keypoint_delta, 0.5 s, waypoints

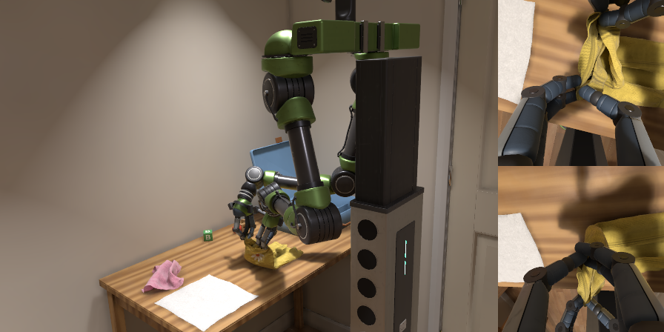R -54 668 1576, -3 99 -13, 68 11 72, 0, tips 0 -1 139, 12 1 142, -12 9 145. L 23 668 1504, -31 94 14, 57 6 82, 0, tips 0 5 140, 12 -8 144, -12 -8 144. Base. Camera 782, -1 24 97, 100 5 0

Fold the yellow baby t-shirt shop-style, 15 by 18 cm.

R551491560490497488490499488t500519487i500485492m500477488 L552491555489499490490497490t500479487i500520490m500521489
